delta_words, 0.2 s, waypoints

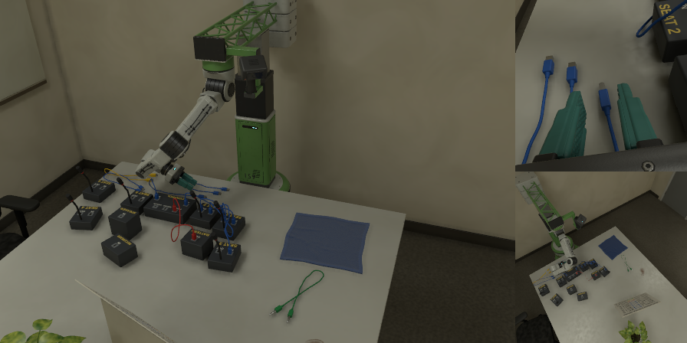R -345 1247 1973, 83 49 -26, -30 0 -95, 34. Base. Camera 1314, -2 51 86, 100 3 0

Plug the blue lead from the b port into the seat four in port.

R right 1 down 8 tipnear 1 tipright 2 B500500500
